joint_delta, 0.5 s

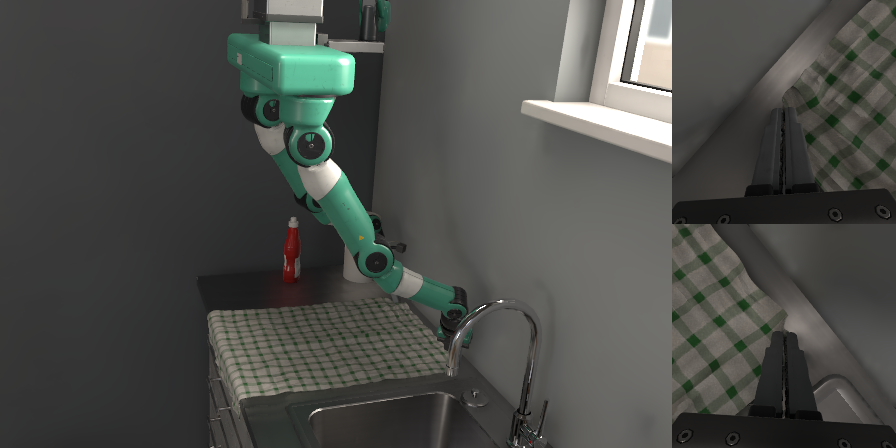R joints 11 25 43 -152 56 -71, 430 -189 16, 31 34 -89, 73 -69 -1, 2. L joints 12 25 43 -153 55 -69, 434 203 17, 33 -31 -89, -69 -72 0, 2. Torso joints 528. Base. Camera -428 -1568 927, 32 89 -33, 94 -32 6

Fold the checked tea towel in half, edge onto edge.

R499482557488534522499 L500484555489535521502
